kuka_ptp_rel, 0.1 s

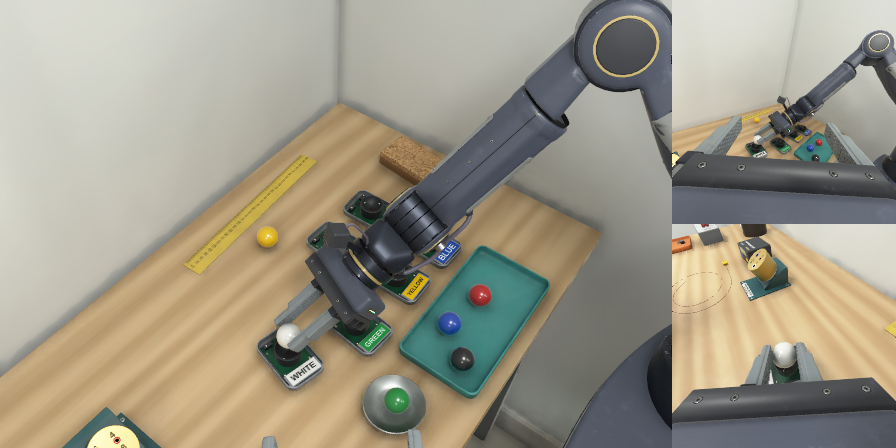R joints -15 56 2 98 101 22 30, 536 112 65, 34 75 -57, 91 -41 0, 31. L joints 66 2 9 128 65 89 41, 336 272 282, 61 -79 -7, -78 -62 10, 110. Torso joints 488. Camera 218 447 812, 39 -53 -75, -79 -61 2

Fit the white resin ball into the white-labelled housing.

R: PTP_REL {A1 0.08, A2 0.69, A3 -0.10, A4 -0.20, A5 0.98, A6 0.23, A7 -1.19}
R: GRIP(22.0)
